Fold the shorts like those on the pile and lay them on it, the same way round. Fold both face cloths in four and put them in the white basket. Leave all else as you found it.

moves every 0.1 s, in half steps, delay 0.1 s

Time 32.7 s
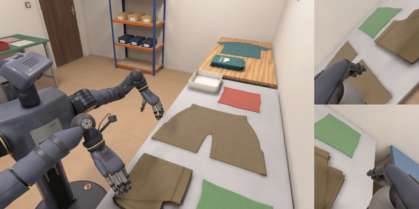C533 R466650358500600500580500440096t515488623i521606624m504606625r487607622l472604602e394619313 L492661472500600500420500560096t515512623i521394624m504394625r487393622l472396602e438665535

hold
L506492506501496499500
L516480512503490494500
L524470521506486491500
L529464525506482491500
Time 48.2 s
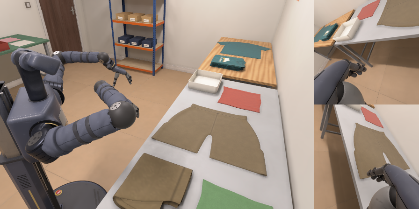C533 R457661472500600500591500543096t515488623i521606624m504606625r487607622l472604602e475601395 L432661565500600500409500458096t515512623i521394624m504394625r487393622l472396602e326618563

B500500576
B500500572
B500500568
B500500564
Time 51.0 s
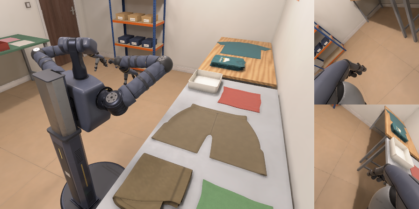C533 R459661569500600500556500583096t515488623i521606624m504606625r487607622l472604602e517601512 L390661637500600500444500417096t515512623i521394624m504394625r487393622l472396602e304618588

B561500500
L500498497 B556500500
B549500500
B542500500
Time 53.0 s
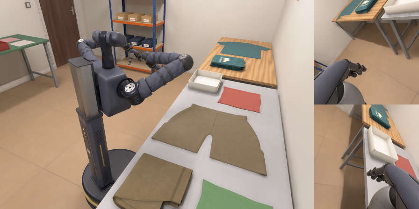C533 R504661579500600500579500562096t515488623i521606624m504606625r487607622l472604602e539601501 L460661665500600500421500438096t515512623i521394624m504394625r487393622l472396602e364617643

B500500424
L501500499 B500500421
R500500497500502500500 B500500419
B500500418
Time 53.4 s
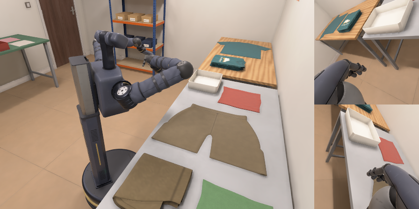C533 R517661558500600500591500542096t515488623i521606624m504606625r487607622l472604602e532601474 L493661652500600500409500458096t515512623i521394624m504394625r487393622l472396602e395617653

B500500416
B500500416
B500500416
B500500417
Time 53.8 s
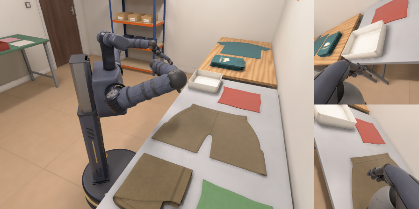C533 R524661532500600500599500517096t515488623i521606624m504606625r487607622l472604602e518601447 L525661629500600500402500482096t515512623i521394624m504394625r487393622l472396602e430617655

B500500418
B500500420
B500500423
B500500427
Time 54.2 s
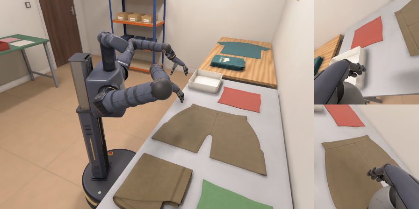C533 R525661506500600500600500492096t515488623i521606624m504606625r487607622l472604602e498601425 L549661600500600500400500507096t515512623i521394624m504394625r487393622l472396602e463617648

B500500432
R499498501 B500500436
B500500441
B500500447
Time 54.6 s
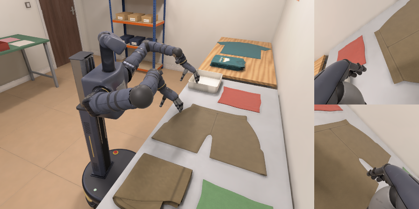C533 R521661485500600500596500472096t515488623i521606624m504606625r487607622l472604602e479601412 L563661572500600500404500527096t515512623i521394624m504394625r487393622l472396602e488617637

L499500501 B500500453
B500500459
R501500501 B500500465
R501500501500498500500 L500498503 B500500473
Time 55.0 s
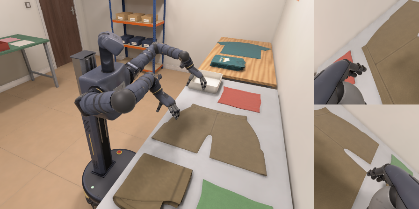C533 R515661472500600500591500460096t515488623i521606624m504606625r487607622l472604602e465601405 L570661552500600500408500540096t515512623i521394624m504394625r487393622l472396602e503617627

B500500480
B500500487
R500500503 L499500501
hold
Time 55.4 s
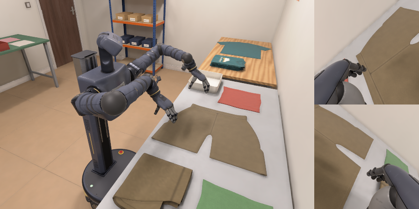C533 R513661467500600500589500455096t515488623i521606624m504606625r487607622l472604602e460601403 L571661544500600500411500545096t515512623i521394624m504394625r487393622l472396602e508618624

hold
hold
L500500500
hold
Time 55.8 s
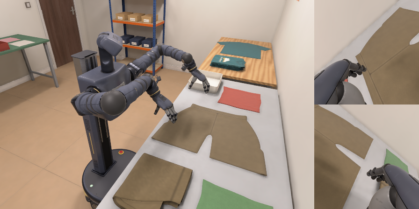C533 R513661467500600500590500455096t515488623i521606624m504606625r487607622l472604602e460601403 L571661544500600500411500545096t515512623i521394624m504394625r487393622l472396602e507618624

hold
R497508503t500507501i500493501m500492500r500493500l500495503 L500508503t500493501i500507501m500508500r500508500l500505503
R496516504t500512501i500488501m500488500r500488500l500491505 L501516504t500489501i500512501m500512500r500512500l500509505
R494520506t500512501i500486501m500488500r500488500l501491504 L500522506t500488501i500514501m500512500r500512500l500509504
R494524506t500512500i500489500m500488500r500488500l501490504 L502524507t500488500i500511500m500512500r500512500l501510504
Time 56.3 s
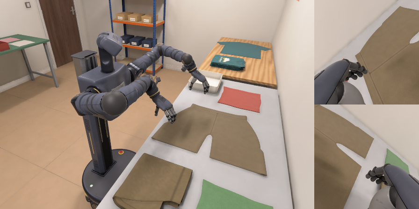C533 R512664468500600500590500455080t515499624i521594626m504595625r488596622l472596607e462602404 L571664545500600500411500545081t515502624i521406626m504405625r488404622l472404607e507619625

R493526507500498500500t500512500i500489500m500488500r500488500l500492503 L500526508500498500500t500488500i500511500m500512500r500512500l501508503
R493528507t500512500i500489500m500488500r500488500l500487502 L502528510t500488500i500511500m500512500r500512500l500514502
R492532509t500512500i500489500m500488500r500488500l500487501 L502532510t500488500i500511500m500512500r500512500l500514501
R493534510t500504500i500499500m500499500r500494500l500494500 L502534510t500497500i500501500m500501500r500505500l500506499
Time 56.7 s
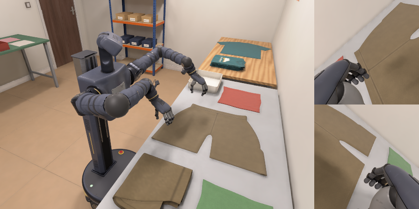C533 R511670469500600500590500456052t515513624i521579626m504580625r488581622l473581610e464605405 L572670547500600500410500544052t515487624i521421626m504420625r488420622l473420610e506623626

R493536510500498500500t501513498i500494499m500497499r500495500l500497499 L502536510500498500500t501487498i500506499m500503499r500505500l500503499
R490536510t500503500i500496500m500496500 L503536511t500497500i500504500m500504500
R489536509i500496500m500495500l500498500e514512508 L503536511t500498500i500504500m500505500
R492536509t500503500i500497500m500499500e516512510 L502536513500498500500t500496500i500503500m500501500
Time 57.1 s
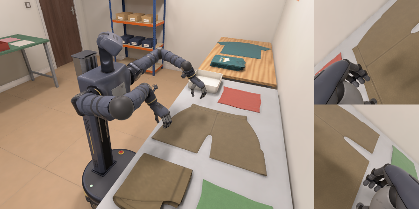C533 R509678471500600500590500457041t515520624i521575625m504576625r488576622l473578609e468608406 L572678549500600500410500543041t515481624i521425625m504424625r488424622l472423609e506627627

R492538511500498500500t500499500i501500500m500499500e517516511 L502538513t500501500i500500499m500501500
R492538511i500501500 L503538511i500499500
R492536509i500501500 L503536511i500499500
R490534507 L503534511500498500500
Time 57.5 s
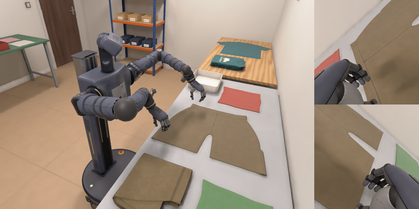C533 R507686474500600500591500458041t515519624i521575625m504575625r488576622l472577609e471612409 L573686552500600500409500542041t515481624i521425625m504425625r488424622l472423609e505631628

R492530509500498500500 L502532510
R492528509 L502528510
R493528507 L500528508
R494526506 L502526507
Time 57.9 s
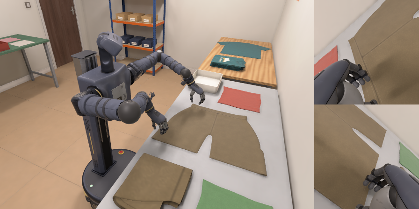C533 R506692475500600500591500459041t515519624i521575625m504575625r488576622l472577609e474617410 L573693554500600500409500542041t515481624i521426625m504425625r488424622l472423609e504634629

R494522506 L502520507500498500500
R496516504 L500516506
R497510503 L500510503
hold
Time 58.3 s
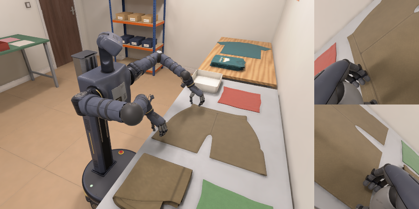C533 R505696476500600500591500459041t515519624i521575625m504575625r488576622l472577609e476619412 L574696555500600500409500541041t515481624i521426625m504425625r488424622l472423609e504634629

hold
hold
R500504500 L501504499
R501510499 L501510499
R503516497 L501516499
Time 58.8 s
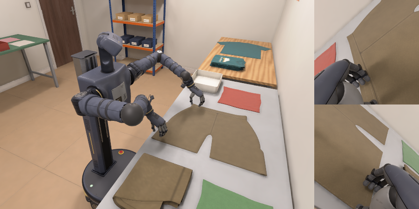C533 R505697476500600500591500459041t515519624i521575625m504575625r488576622l472577609e476620412 L574697555500600500409500541041t515481624i521426625m504425625r488424622l472423609e504633629

R503518497e503504500 L504518499
R504518499 L504518499
R504518499 L503518497
R501516499 L503516497
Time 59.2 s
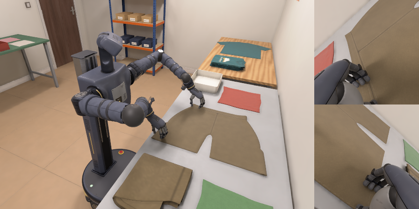C533 R506701476500600500591500459041t515519624i521575625m504575625r488576622l472577609e477622412 L575701555500600500409500541041t515481624i521426625m504425625r488424622l472423609e506631627

R501512499 L503512497
R501506499 L501506499
Lt500499500
hold
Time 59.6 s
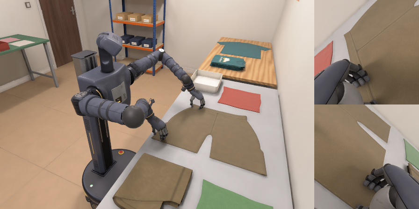C533 R506702476500600500591500459040t515519624i521574625m504574625r488576622l472577609e477623412 L575703554500600500409500541041t515481624i521426625m504426625r488424622l472423609e507630626

Ri500501500 Li500499501m500499501
R500504500500498500500t500504500i500497500m500497500r500496500l500497500 Lt500496500i500503500m500503500r500504500l500505500
R503504500499498499500i500496500m500496500r500495500l500496500 L501504501500500497500t500495500i500504500m500504500r500505500l500506500
R504504499499500499500t500504500i500496500r500495500l500496500 L503504500499500496500i500505500m500505500r500505500l500506500
R506504497t500504500i500496500m500496500r500495500l500496500 L504504499t500496500i500505500m500504500r500505500l500505500
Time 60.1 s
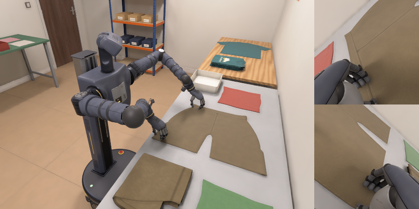C533 R507702476501600499591498459034t515521624i521571625m504571625r488571622l472574609e478623412 L575702554502600499409502541034t515478624i521429625m504429625r488429622l472429609e507630627

R506504497i500496500m500496500r500495500l500495500 L506504497499500499500i500505500m500505500r500505500l500505500
R506504497500500500500t500504500i500496500m500496500r500495500l500495500 L507504498t500496500i500505500m500505500r500505500l500505500
R506504497t500504500i500496500m500496500r500495500l500495500 L507504498t500496500i500505500m500505500r500505500l500505500
R506504497t500504500i500496500m500496500r500495500l500494500 L507506498t500495500i500505500m500505500r500505500l500505500
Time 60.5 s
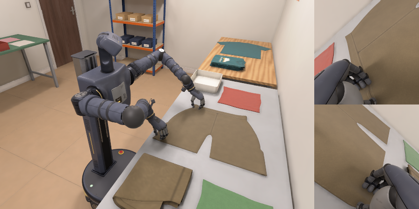C533 R508702475502600499591498459027t515525624i521566625m504566625r488565622l472568609e477623412 L577702554502600499409503541026t515476624i521435626m504435625r488435622l472435609e508629626

R507504496t500504500i500496500m500496500r500495500l500494500 L507506498t500495500i500506500m500505500r500505500l500505500
R507504496t500505500i500495500m500496500r500495500l500494500 L506506500t500495500i500506500m500505500r500505500l500505500
R507504496t500505500i500495500m500496500r500495500l500494500 L506506500t500494500i500506500m500505500r500505500l500505500
R506504497t500505500i500495500m500496500r500495500l501494500 L506506500t500494500i500507500m500505500r500505500l500505500
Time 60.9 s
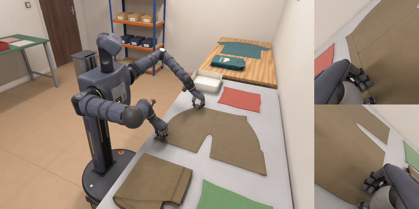C533 R509702475502600499591498459017t515529624i521561625m504561625r488558622l472560610e477623411 L578702553503600499409503541016t515472625i521441626m504441625r488442622l472441609e509627625

R506504497t500505500i500495500m500496500r500494500l501494500 L507506498t500494500i500507500m500505500r500505500l500505500
R506504497t500505500i500495500m500496501r500494500l500494500 L507506498t499493500i500508499m500505500r500506500l501505500
R506504497t500505500i500495500m500496501r500494500l500494500 L506506500t499493500i500508498m500506500r500506500l501505500
R504504496t500506500i500494500m500495500r500494500l500495500 Lt499496499m500506500r500506500l500505500
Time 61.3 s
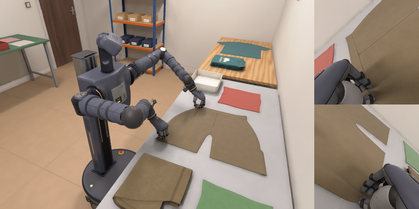C533 R510702474502600499591498459008t515533625i521556626m504556626r488551622l472552610e477623411 L579702552503600499409503541006t515469626i521448626m504446626r487448622l472448609e510626624

Rt500507500i500494500m500494500 Lm500506499
Rt500504499i500493498m500494499 Lt500488497m500502498r500503499l500502500
Rt500503499i500493498m500494499 Lt501476493i499510496m500504497
Rt500513496i499494498m500496498 Lt503466487i498516493m501507496
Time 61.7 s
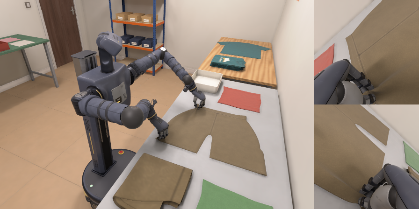C533 R511702474502600499591498459003t515532626i521549625m504552626r488547622l472549610e477623411 L579702552503600499409503541004t516467625i522449626m504449625r487452622l472451609e510626624

Rt502526492i498490496m500494497 Lt503463484i497518492m501509496
Rt504536485i498484493m501492495
Rt504537483i498482491m501490494 Li497520491m500509495
Lt503464484m500510495
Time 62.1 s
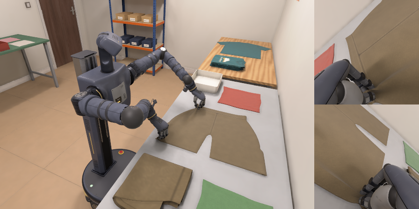C533 R510702474502600499591498459000t515536625i520550626m504551625r488547622l472549610e477623411 L579702553503600498409503541002t516466625i523449626m504449626r487452622l472451609e510626624

Rm500493496
Ri497481491
hold
R500500500 L501504501
R500486500500500500500 L501494501501500501500
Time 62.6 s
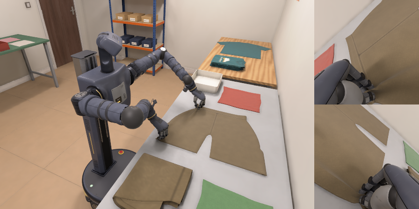C533 R510702474502600499591498459000t515537625i523551626m503550624r488547622l472549610e477623411 L579702552503600498409503541002t516466625i522449626m503449625r487452622l472451609e510626624

R501470499e493474502 L501486501t503464483
R504456499499500499500 L501478501
R504448499 L500472500
R508440497499500499500 L503466497500500497500e493508507
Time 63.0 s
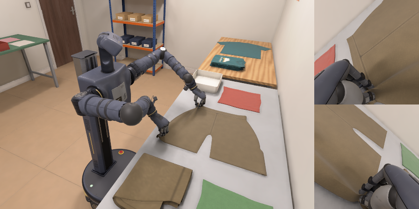C533 R511694474503600499591497459000t514537625i523551626m503551624r488547622l472549610e475617410 L579698552502600499409503541002t516465625i522449626m503449625r487452622l472451609e509626624

R514434494500500497500 L507464496500500497500e493506507
R521428493500500497500 L511462494497500497500e500492497
R525426491499500499500 L515458493e503482494
R531428488497500497500 L515458493500500497500e506480491
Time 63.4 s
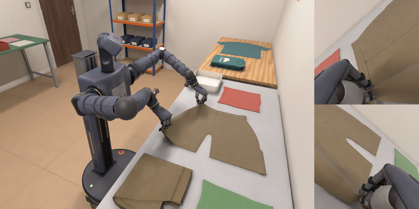C533 R516678472504600498591495459000t514538625i523551626m503551624r488547622l472549610e470608409 L582690551504600497409505541002t516465625i522449626m503450625r487452622l472451609e509625625

R537432485 L517462491500500497500e508480489
R541434484500500497500 L520464488500500497500e511478486
R545436479500500497500 L524466487499500496500
R549440478499500496500 L527468487
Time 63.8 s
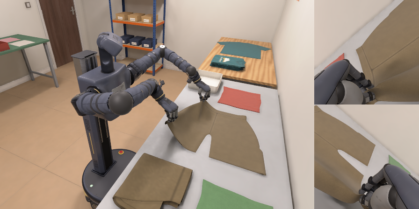C533 R524664469506600497591493459000t514538625i523551626m503551624r488547622l472549610e466603408 L586682549507600497409507541001t516465625i522449626m503450625r487452622l472451609e511620622

R553444476 L527470487499500499500
R556448476500500497500e496486504 L529472487497500497500
R560452475499500496500e499488507 L532472484
R563456472e504494510 L534474485500500497500
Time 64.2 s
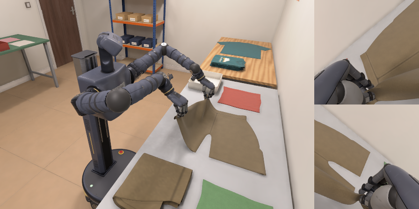C533 R537652464508600496591491459000t514538625i523551626m503551624r488547622l472549610e465600408 L593675546508600496409509541001t516465625i522449626m503450625r487452622l472451609e514614617

R566460472e509498511 L535480484500500497500
R569466469499500496500 L536482482499498496500
R570472468 L536484482
R573476468499500496500 L539486482499500496500
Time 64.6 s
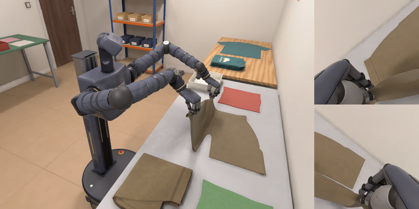C533 R552645457510599495591489459000t514538625i523551626m503551624r488547622l472549610e467601411 L601672542510599495409511540001t516465625i522449626m503449625r487452622l472451609e519609610

R570480468499500496500 L536488482
R563488472e520508519 L534492485
R555492475499500496500e519506521 L529494487500500497500
R549494478 L528496488499500496500
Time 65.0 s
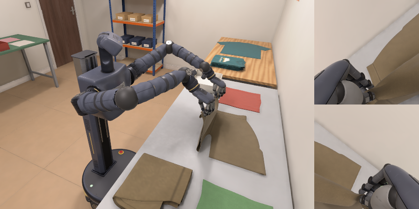C533 R566642451511599494590487459000t514538625i523551626m503551624r488547622l472549610e472603416 L608670538512599495410513541001t516465625i522449626m503449625r487452622l472451609e523607604

R539498482 L520498491
R520498491 L510498496
hold
hold
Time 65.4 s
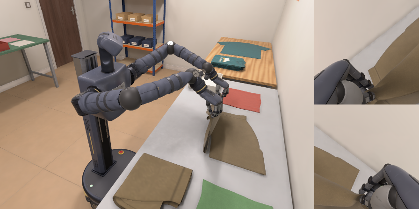C533 R572642448512599494590487459000t514538625i523551626m503551624r488547622l472549610e474604418 L611670537513599494410514541001t516465625i522449626m503449625r487452622l472451609e524607602

hold
L500500500
hold
hold
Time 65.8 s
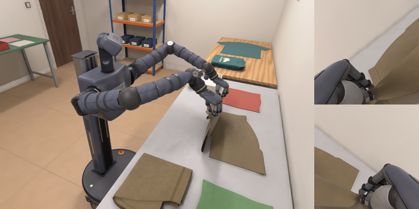C533 R571641448512599494590486459000t514538625i523551626m503551624r488547622l472549610e474604418 L611670537513599494410514541001t516465625i522449626m503449625r487452622l472451609e524608602

hold
hold
hold
hold
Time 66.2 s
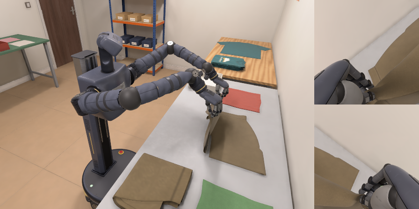C533 R571641448513599494590486459000t514538625i523551626m503551624r488547622l472549610e474604418 L611670537513599494410514541001t516465625i522449626m503449625r487452622l472451609e524608602

hold
hold
hold
hold
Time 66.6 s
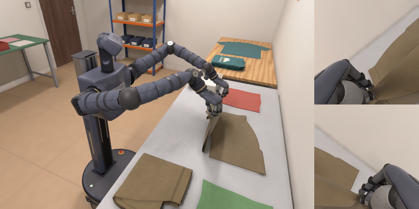C533 R571641448513599494590486459000t514538625i523551626m503551624r488547622l472549610e474604418 L611670537513599494410514541001t516465625i522449626m503449625r487452622l472451609e524607602

hold
hold
hold
L499498501
R496500501 L496498501 B502500500
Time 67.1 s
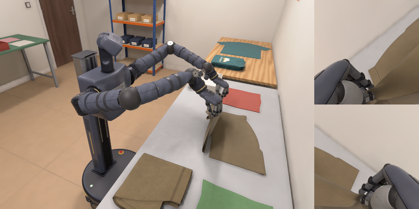C533 R571641448512599494590486459000t514538625i523551626m503551624r488547622l472549610e474604418 L611670537513599494410514541001t516465625i522449626m503449625r487452622l472451609e524608602

R494500503 L494500503 B503500500
R494500503 L494500503 B503500500
R492500503 L493500504 B504500500
R490498504 L490498504 B505500500
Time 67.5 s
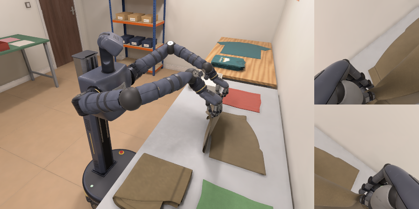C533 R571642448513599494590486459000t514538625i523551626m503551624r488547622l472549610e475604416 L611670537513599494410514541001t516465625i522449626m503449625r487452622l472451609e525608603

R490498504 L489500506 B506500500
R487500504 L489500506 B507500500
R486498506 L487500507 B508500500
R485498507 L485500507 B508500500
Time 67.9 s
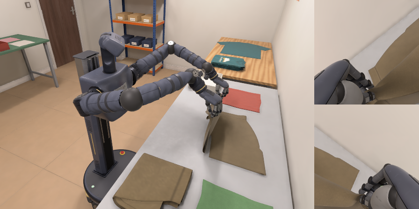C533 R571641448513599494590486459000t514538625i523551626m503551624r488547622l472549610e477603414 L611670537513599494410514541001t516465625i522449626m503449625r487452622l472451609e526608604

R483500509 L482500507 B509500500
R480500509 L480498509 B510500500
R480500509 L480500509 B511500500
R480500509 L480500509 B511500500
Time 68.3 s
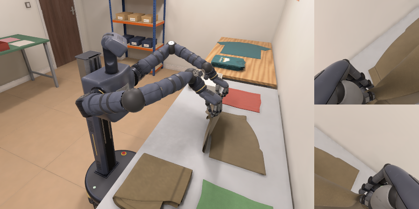C533 R571641448513599494590486459000t514538625i523551626m503551624r488547622l472549610e479603411 L611670537513599494410514540001t516465625i522449626m503449625r487452622l472451609e527609605

R479498510e490488496 L479500510 B512500500
R476498510 L478498512 B513500500
R476498510 L476500513 B513500500
R478500512 L475500512 B514500500
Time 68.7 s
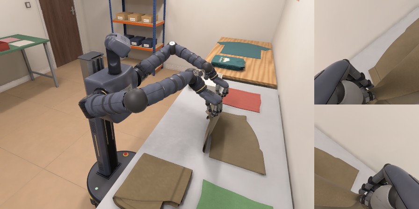C533 R571641448513599494590486459000t514538625i523551626m503551624r488547622l472549610e482601407 L611670537513599494410514540001t516465625i522449626m503449625r487452622l472451609e529611608

R473500513 L475500512 B514500500
R473500513 L475498512 B515500500
R472500512 L473498513 B515500500
R472498515 L472500515 B516500500
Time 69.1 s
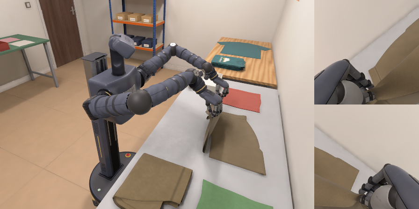C533 R572642448513599494590486459000t514538625i523551626m503551624r488547622l472549610e486599403 L612669537513599494410514540001t516465625i522449626m503449625r487452622l472451609e530614610

R472498515 L471502516 B516500500
R472498515e489486497 L472500515 B516500500
R471500513 L471498513 B517500500
R468500513 L469498515 B517500500
